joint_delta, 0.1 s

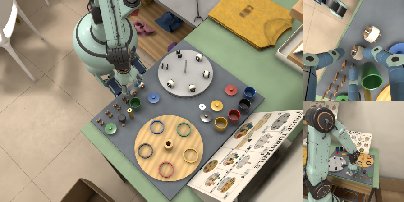R joints 30 1 139 13 33 -41, 236 -138 70, 0 4 -100, 100 0 0, 36, tips 0 -26 147, 22 13 147, -23 13 147. Torso joints 172. Base. Camera 797 -463 1171, -36 27 -89, 71 70 -7

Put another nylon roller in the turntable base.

R499506501502493500500t500500500i500500500m500500500
